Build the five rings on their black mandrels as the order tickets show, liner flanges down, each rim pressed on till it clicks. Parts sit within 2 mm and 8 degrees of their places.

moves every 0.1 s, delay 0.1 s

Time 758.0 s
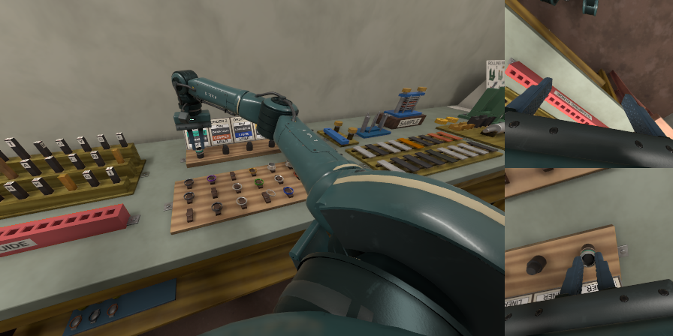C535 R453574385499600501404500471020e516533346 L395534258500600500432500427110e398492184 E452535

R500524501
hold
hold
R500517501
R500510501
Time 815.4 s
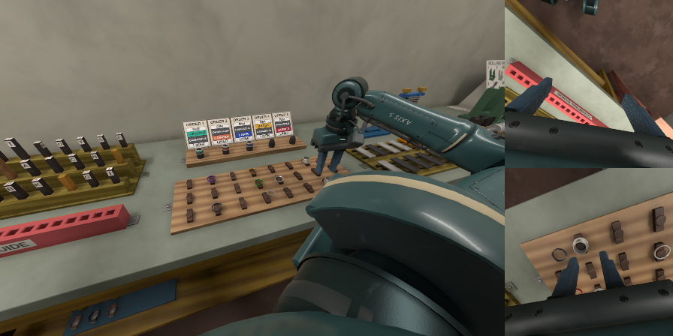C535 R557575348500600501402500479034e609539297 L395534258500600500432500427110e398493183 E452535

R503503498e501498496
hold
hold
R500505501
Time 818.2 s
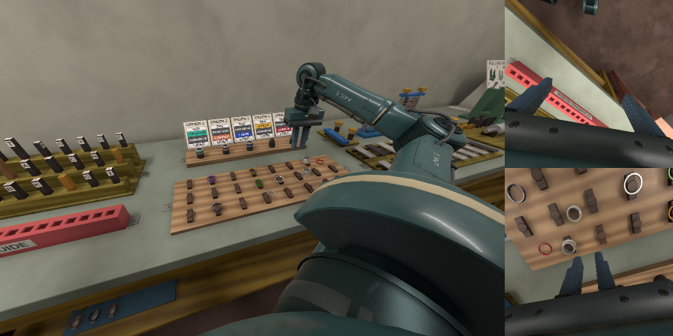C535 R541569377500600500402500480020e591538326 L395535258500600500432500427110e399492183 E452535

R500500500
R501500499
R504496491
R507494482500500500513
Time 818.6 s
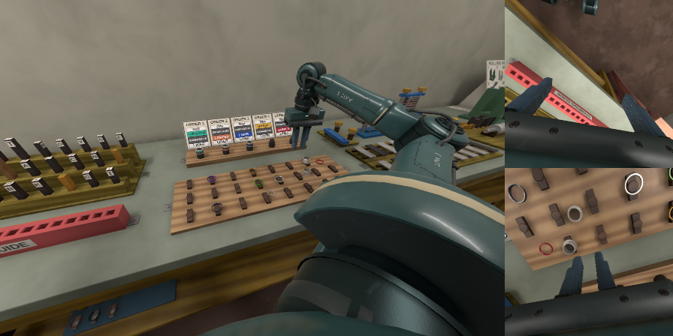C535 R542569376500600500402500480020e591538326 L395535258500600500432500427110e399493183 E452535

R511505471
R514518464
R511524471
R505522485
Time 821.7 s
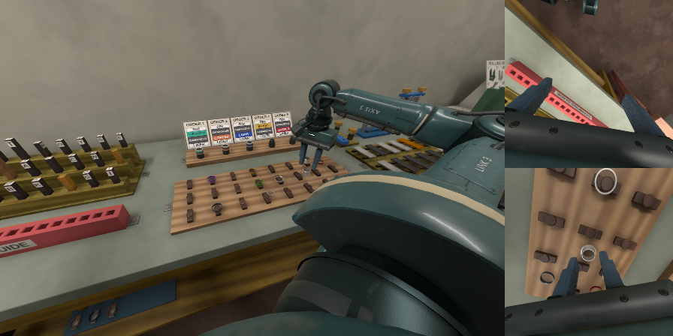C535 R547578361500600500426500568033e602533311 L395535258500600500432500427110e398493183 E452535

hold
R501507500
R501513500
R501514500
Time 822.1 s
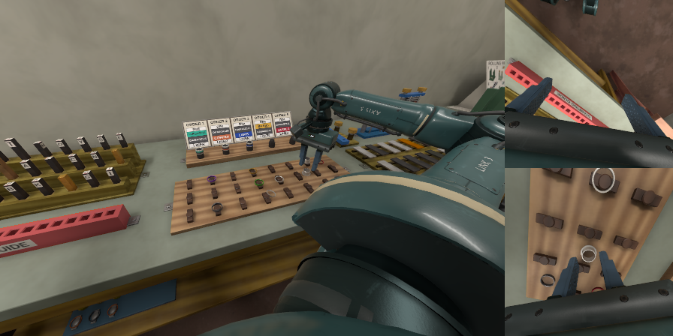C535 R547580361500600500427500569033e602533311 L395535258500600500432500427110e398493183 E452535

R500511500
R500508500
R500504500
hold
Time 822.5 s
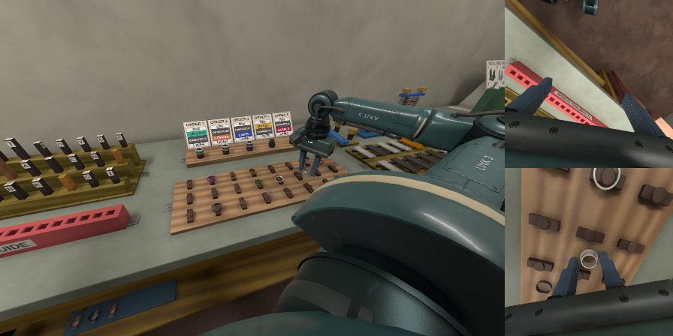C535 R548584361500600500427500569033e602532310 L395535258500600500432500427110e398493183 E452535

hold
R500500500500500500487
hold
hold
hold
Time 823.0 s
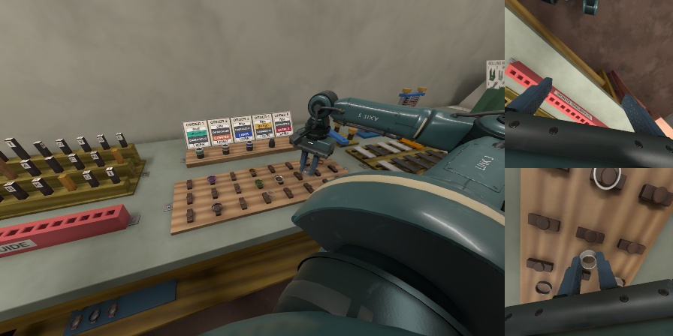C535 R548584361500600500427500569023e602532310 L395535258500600500432500427110e398493183 E452535

R500499500
R500494500
R499487501500499500500
R496479505500493500500
R493474512500486500500
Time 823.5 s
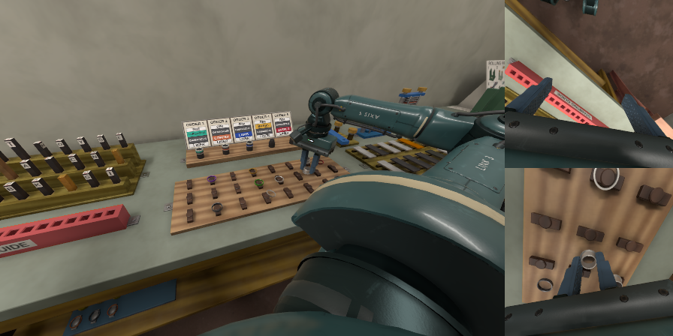C535 R547581361500600500427500568023e602532310 L395535258500600500432500427110e398493183 E452535

R487473525500483500500
R480477536500482499500
R476484542500482499500
R475490545500483500500
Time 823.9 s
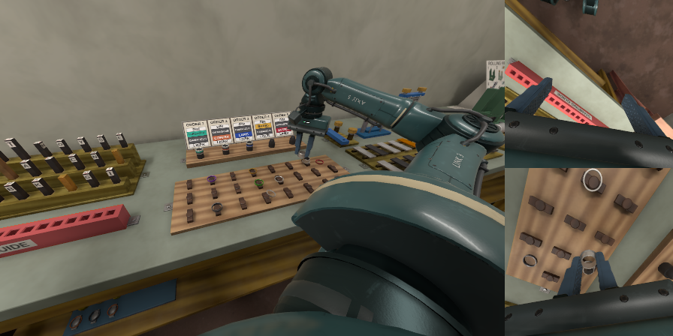C535 R543571369500600500415500553023e594536322 L395535258500600500432500427110e398493183 E452535

R474495547500483500500
R474499547500483500500
R474504546501483500500e452507528
R475507544501482500500e453500522
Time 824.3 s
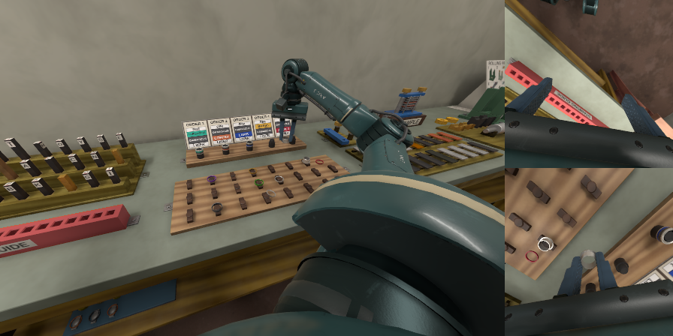C535 R531568391500600499403500526023e575543338 L395535258500600500432500427110e398492183 E452535

R482509534502482499500
R488511523502484499500
R495508512502490500500
R499503504501496500500
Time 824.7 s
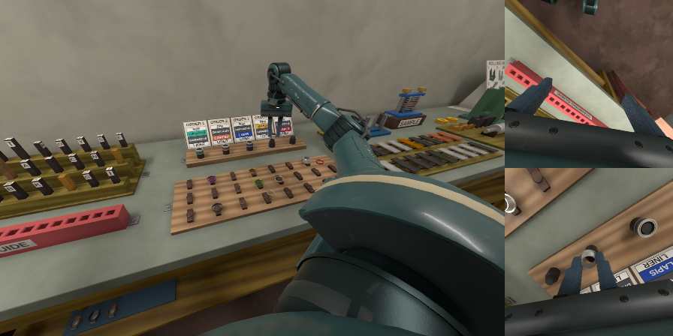C535 R523571405500600499400500500023e559543345 L395535258500600500432500427110e399492183 E452535

hold
hold
R500502501
R500504501
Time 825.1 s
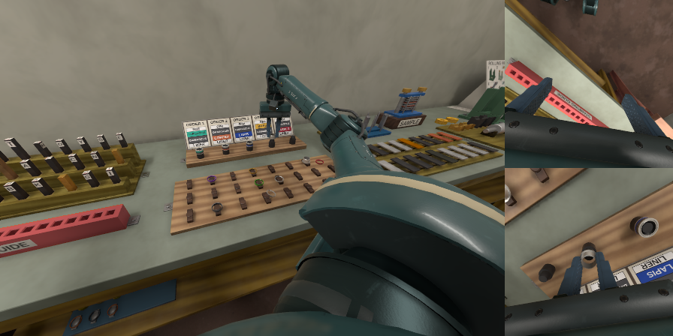C535 R523572406500600500400500497023e558543346 L395535258500600500432500427110e398493183 E452535

R500507501
R500508500
R500508500
R501507500
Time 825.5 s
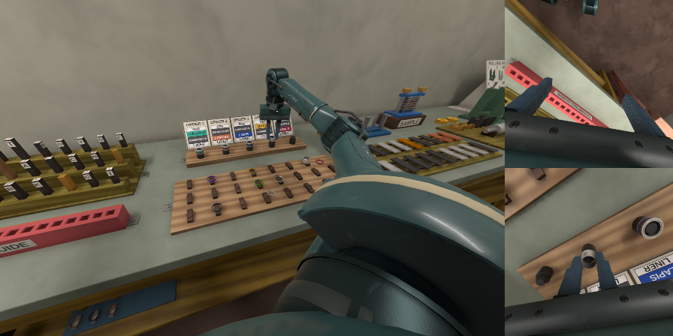C535 R523575406500600500400500497023e559544345 L395535258500600500432500427110e398492183 E452535

R500505500
R500503500500500500515
hold
hold
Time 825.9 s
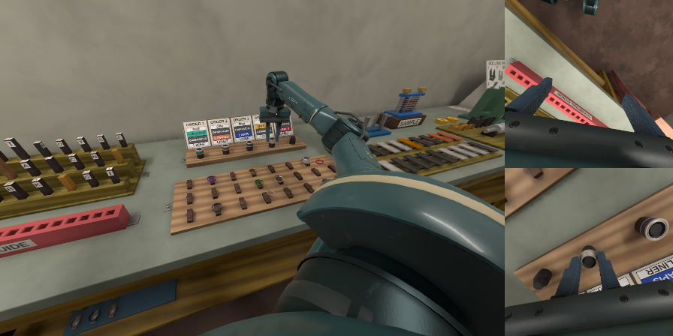C535 R523577406500600500400500497027e559545345 L395535258500600500432500427110e398492183 E452535

hold
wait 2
R500493500
R499487498
R494486487500499500500
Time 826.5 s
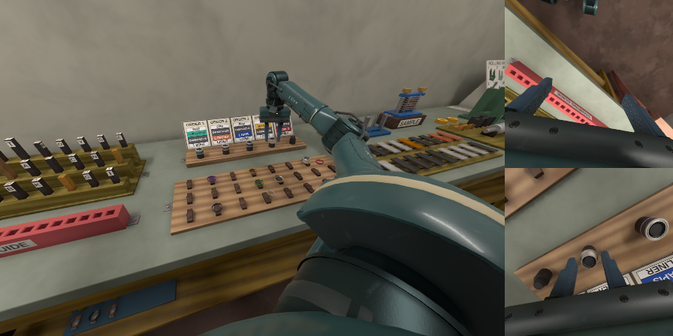C535 R523576406500600500400500497038e559545345 L395535258500600500432500427110e398492183 E452535

R487489475500498500500
R481493463500498500500
R477495454500498500500
R476497450499497500500
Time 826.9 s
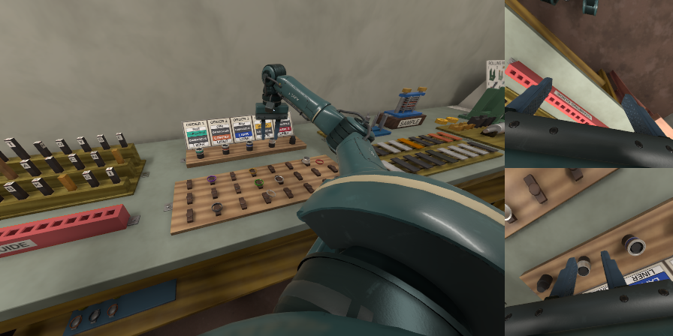C535 R518571397500600501400500495038e563545344 L395535258500600500432500427110e398492183 E452535

R475498450499497500500
R474499450499497500500
R474500450
R475501450499498501500e498500501
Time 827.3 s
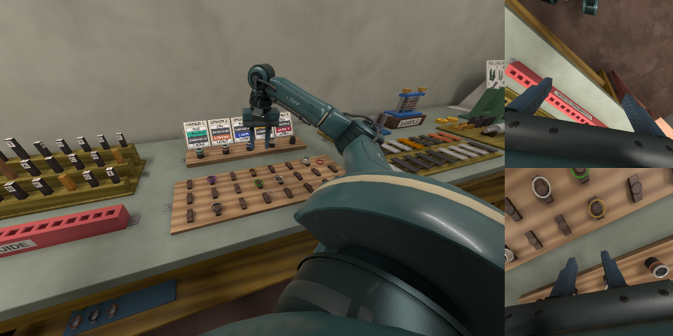C535 R507570375501600501400501490038e567546342 L395535258500600500432500427110e398492183 E452535

R475502450499497501500e493497503
R474502450499497500500e488496505
R473503449499497500500e485495506
R474504450499497500500e482494507
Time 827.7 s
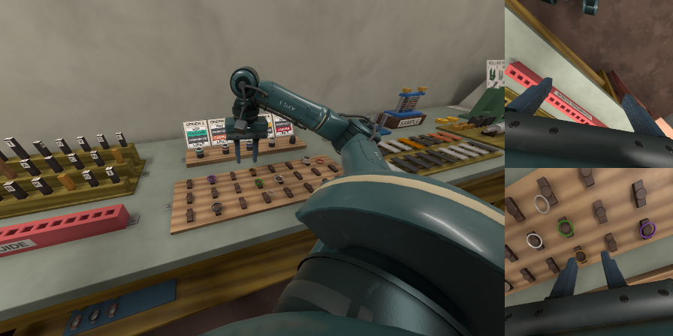C535 R496571354500600500401500487038e564545344 L395534258500600500432500427110e398492183 E452535

R474505449e476494508
R474507451500498500500e473494508 Le500503500
R476509454500497501500e471494507
R482511464499497501500e475498505
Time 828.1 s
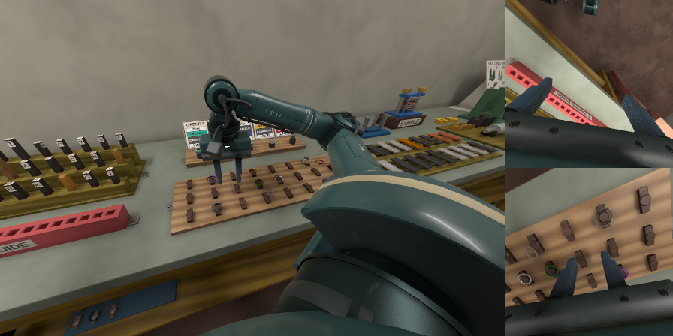C535 R485573333501600501401501483038e554542347 L395535258500600500432500427110e398493183 E452535

R488512476499497500500e483501503
R494508488
R497503496
hold
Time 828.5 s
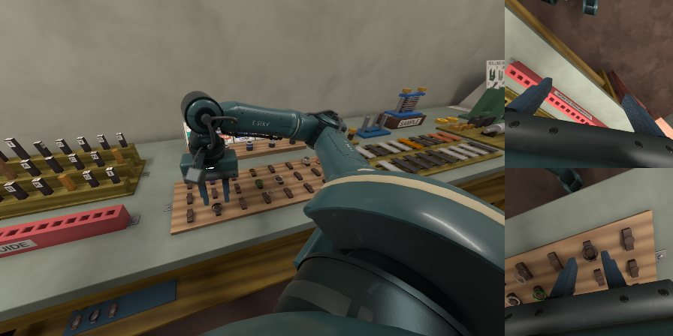C535 R479577322501600500402501480038e546542348 L395535258500600500432500427110e398493183 E452535

hold
R500506501
R500511500
R500512500
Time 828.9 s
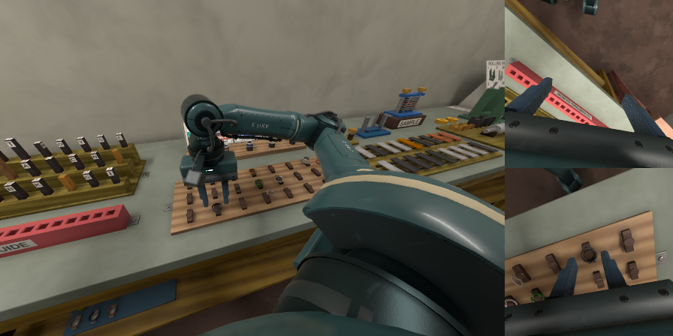C535 R479579322500600500402500480038e546543348 L395535258500600500432500427110e398493183 E452535

R500509500
R500506500
R500504500
hold
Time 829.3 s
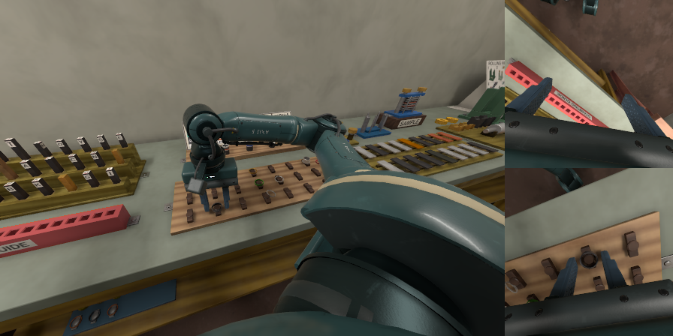C535 R479583322500600500402500480038e547544348 L395535258500600500432500427110e398493183 E452535

hold
R500500500500500500487
hold
hold
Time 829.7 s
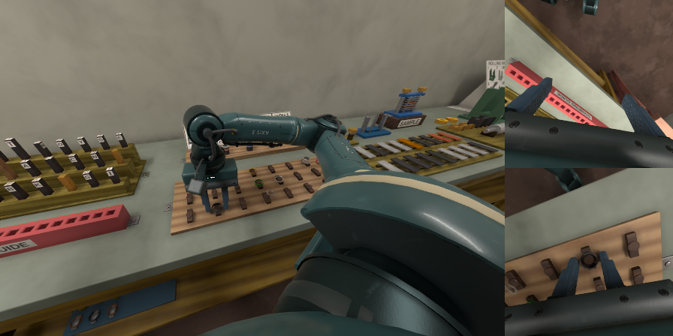C535 R479583322500600500402500480029e547545348 L395535258500600500432500427110e398493183 E452535

hold
R500498501
R503491505
R506484512
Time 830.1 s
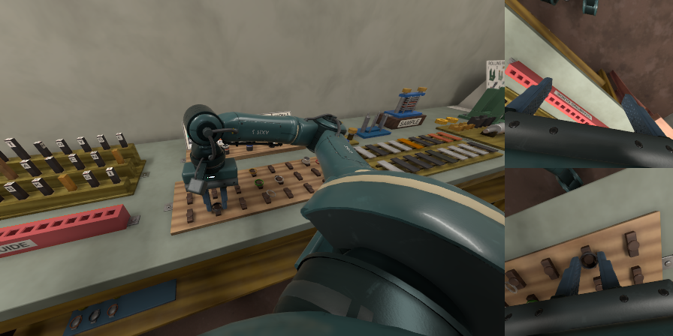C535 R479582322501600500402500480027e547544348 L395535258500600500432500427110e398493183 E452535

R512481525
R519481537
R522484543
R523488545
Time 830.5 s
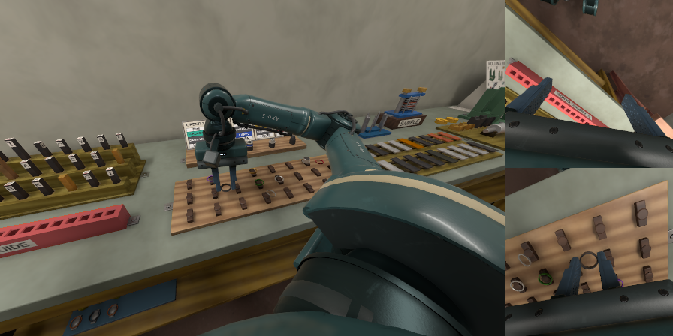C535 R485575334500600500402500480027e554542347 L395535258500600500432500427110e398493183 E452535

R523491545
R523493545
R524495547
R524496546
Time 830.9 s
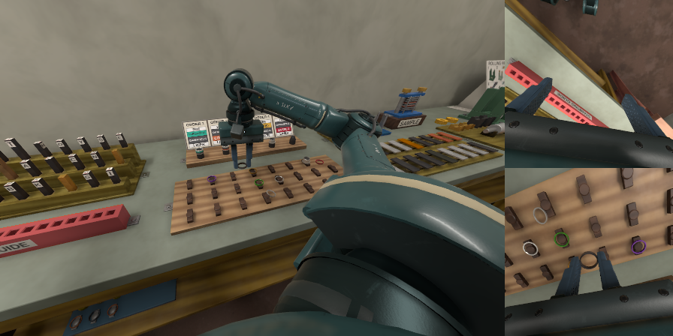C535 R496571354500600499402500480027e564542344 L395535258500600500432500427110e398493183 E452535

R523497546
R523497546
R523498546
R523499547
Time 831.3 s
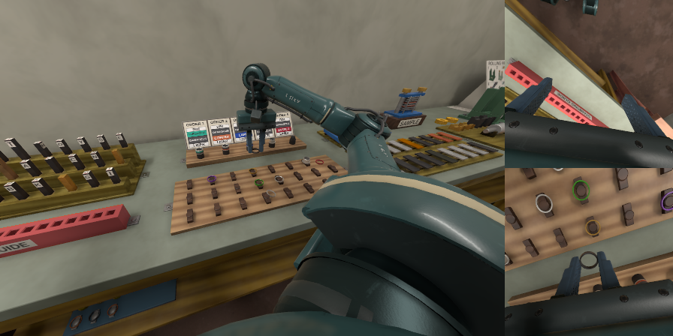C535 R506569373500600499402500480027e568541342 L395535258500600500432500427110e398493183 E452535

R523501547501500500500e496496502 Le500500501
R523502546
R523503546
R520505544
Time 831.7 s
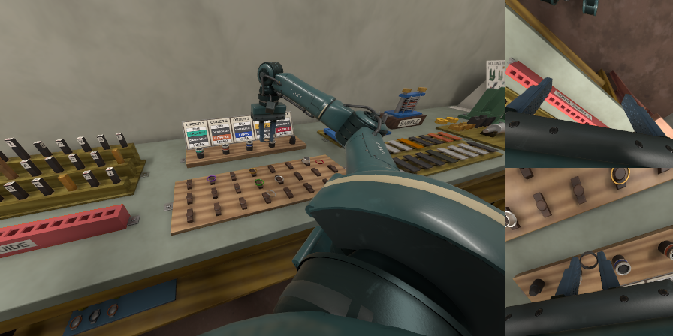C535 R515570391500600499402500480027e566540343 L395535258500600500432500427110e398493183 E452535

R515507534
R510508522
R505505511
R501502504
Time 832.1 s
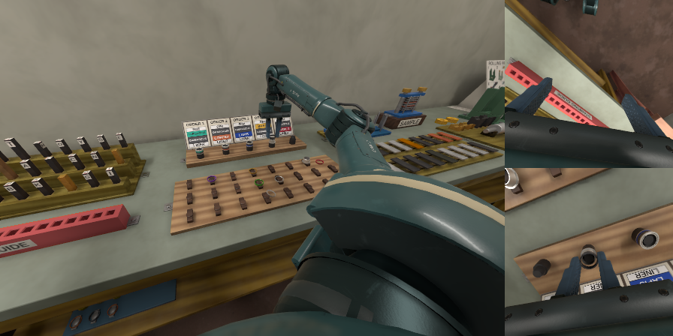C535 R523573406500600499402500480027e560540345 L395535258500600500432500427110e398493183 E452535

hold
hold
R499503500
R499506501
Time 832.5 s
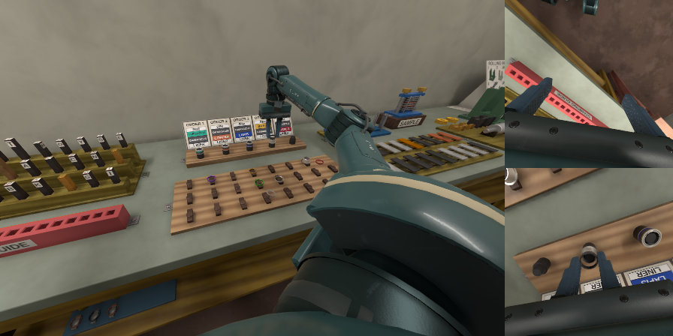C535 R523573406500600500402500480027e560540345 L395535258500600500432500427110e398493183 E452535

R499508500
R499508500
R500507500
R500506500
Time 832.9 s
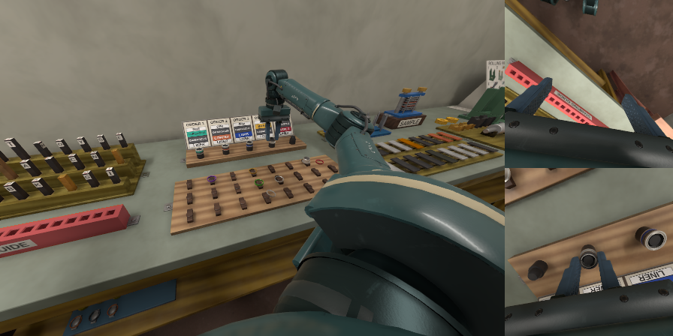C535 R522576406500600500402500480027e560541345 L395535258500600500432500427110e398493183 E452535

R500505500
R500503500500500500511
hold
hold
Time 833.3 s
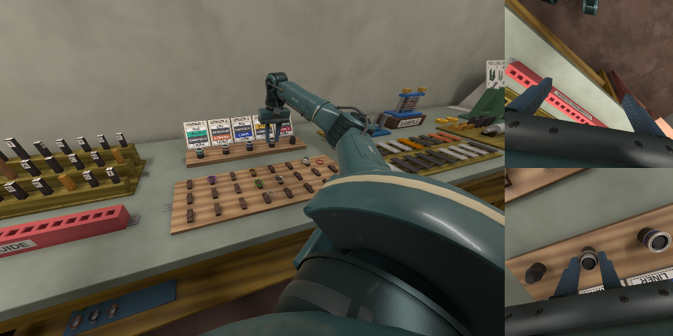C535 R523578406500600500402500480034e561541345 L395535258500600500432500427110e398493183 E452535

hold
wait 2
R500492500
R499484498
R495483489
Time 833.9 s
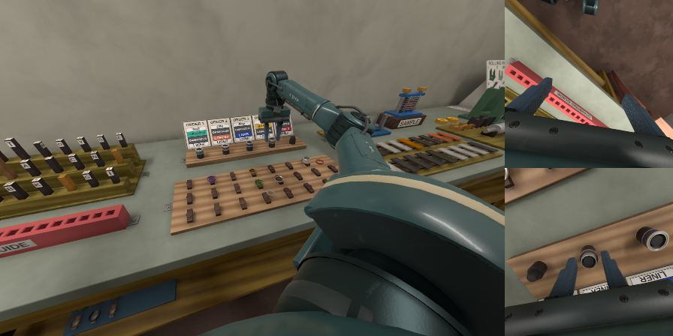C535 R523576406500600500402500480038e560541345 L395535258500600500432500427110e398493183 E452535

R491486478
R487491467
R482495460
R481498457
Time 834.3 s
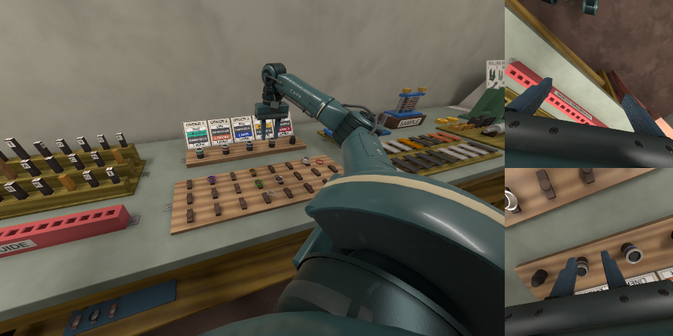C535 R518570396500600500402501480038e564540344 L395535258500600500432500427110e398493183 E452535

R481501455
R481504455
R480505456
R481508458
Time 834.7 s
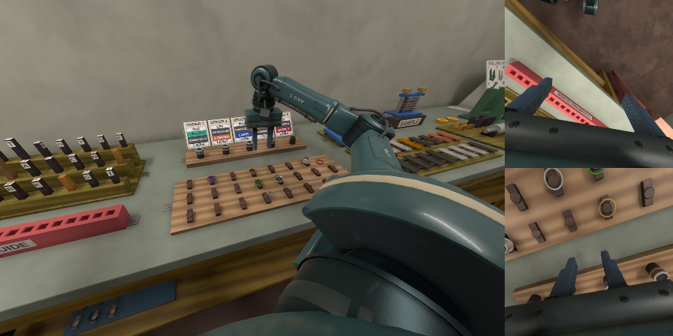C535 R509571377501600501402501480038e570541341 L395535258500600500432500427110e398493183 E452535

R482512460
R487515471
R492514483
R496509492
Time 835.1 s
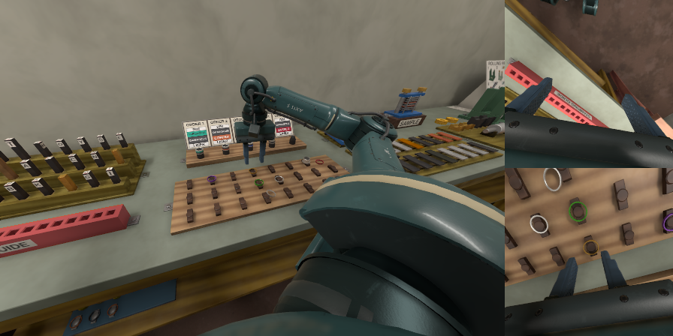C535 R503575363500600501402501480038e571542341 L395535258500600500432500427110e398493183 E452535

hold
hold
R500506501
R500512500
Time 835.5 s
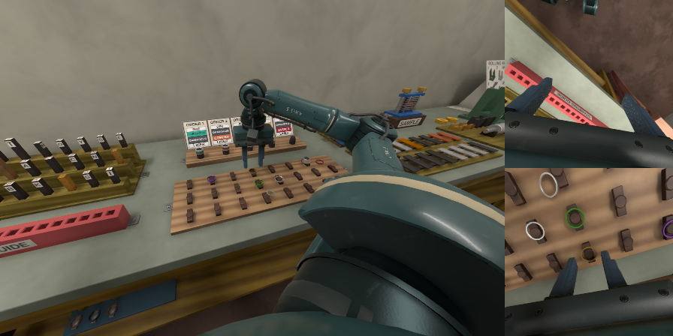C535 R502577361500600500402500480038e571543340 L395535258500600500432500427110e398493183 E452535

R500513500
R500509500
R500506500
R500504500
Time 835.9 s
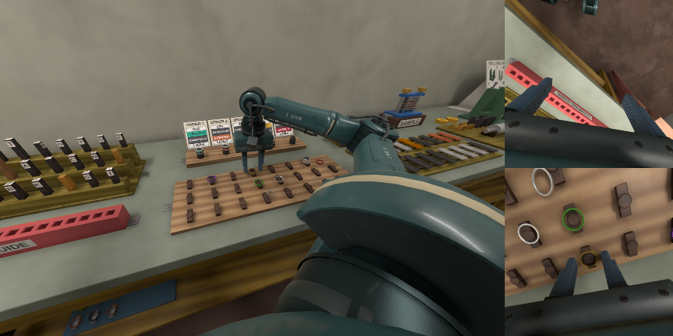C535 R502582361500600500402500480038e572544340 L395535258500600500432500427110e398493183 E452535

hold
hold
R500500500500500500487
hold
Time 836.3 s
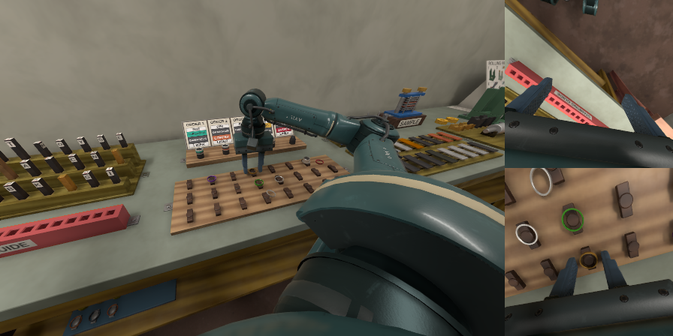C535 R502583361500600500402500480038e572544340 L395535258500600500432500427110e398493183 E452535

hold
hold
R500498501
R502490504
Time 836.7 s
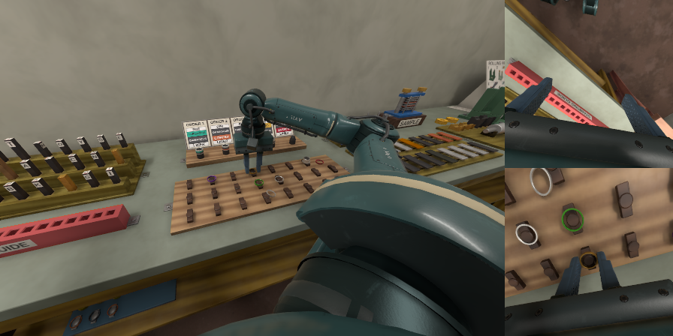C535 R502583361500600500402500480027e572544340 L395535258500600500432500427110e398493183 E452535

R504481509
R510477522e498493501 Le500500501
R515476536
R519481544
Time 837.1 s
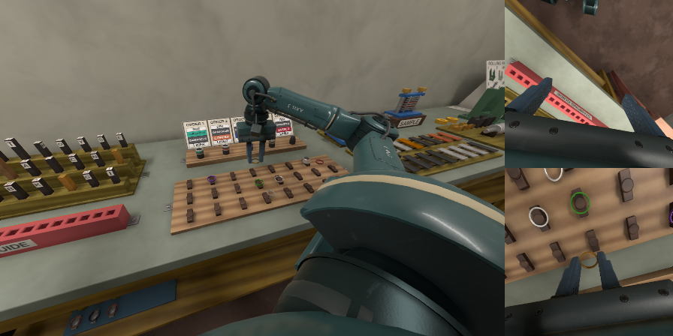C535 R504576366500600500402500480027e572542340 L395535258500600500432500427110e398493183 E452535

R520487546
R521492547
R522495548
R521500548
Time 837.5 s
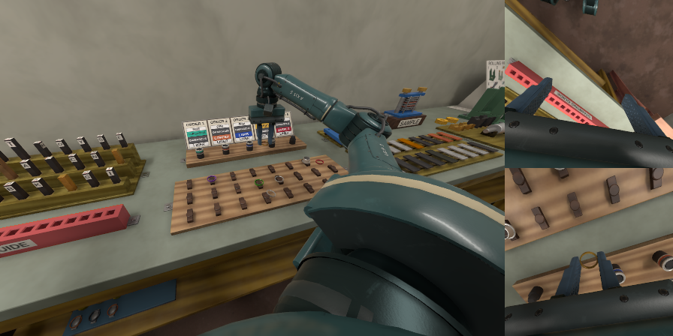C535 R514570388500600499402500480027e568541342 L395535258500600500432500427110e398493183 E452535

R520504546
R515509535
R509511523
R505508512
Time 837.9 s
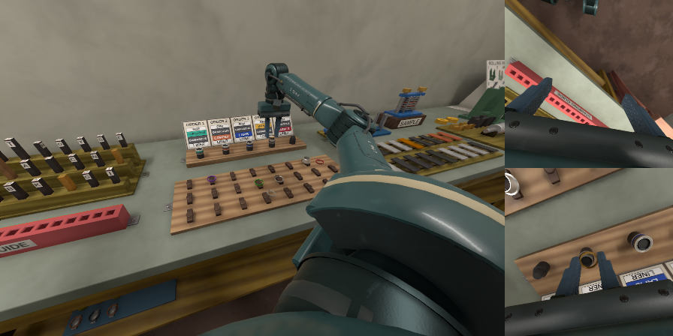C535 R522572404500600499402500480027e561540345 L395535258500600500432500427110e398493183 E452535

hold
hold
hold
R500503501
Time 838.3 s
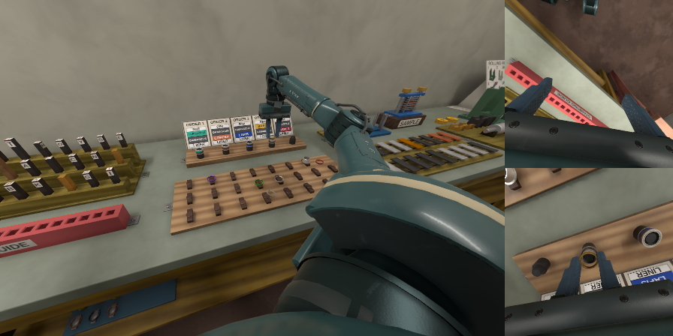C535 R523573406500600500402500480027e560540345 L395535258500600500432500427110e398493183 E452535

R500505501
R500507500
R499507499
R500505500
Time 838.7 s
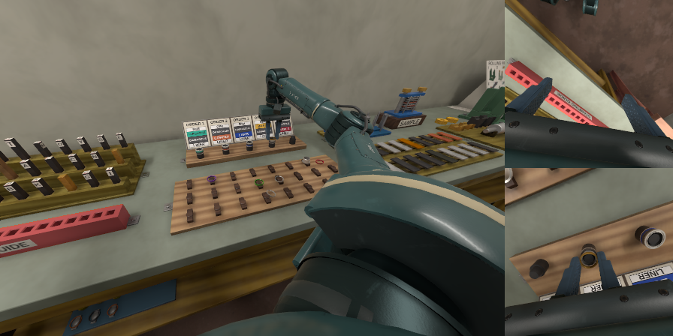C535 R523575406500600500402500480027e560541345 L395535258500600500432500427110e398493183 E452535

R500503500500500500511
hold
hold
hold
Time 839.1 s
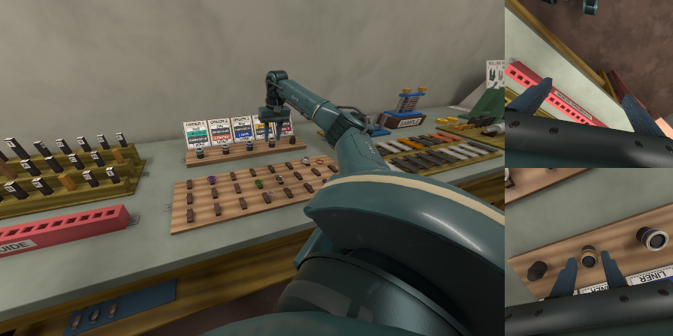C535 R523576406500600500402500480038e560541345 L395535258500600500432500427110e398493183 E452535

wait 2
R500495500
R500489499500501501500
R499488490498508502500
R499490479496515503500
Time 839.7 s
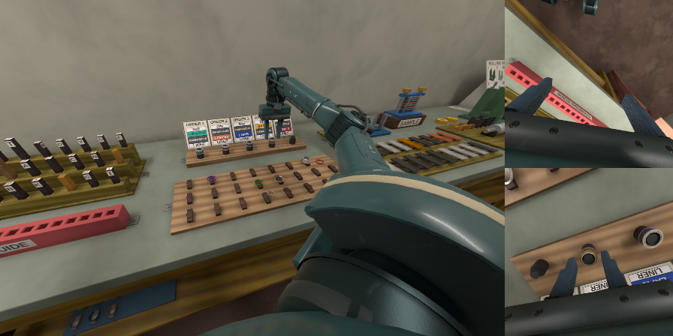C535 R523573406499600500402499481038e560541345 L395535258500600500432500427110e398493183 E452535

R499492466495518504500
R499494456494519504500
R499496451494519504500
R498498450494519504500
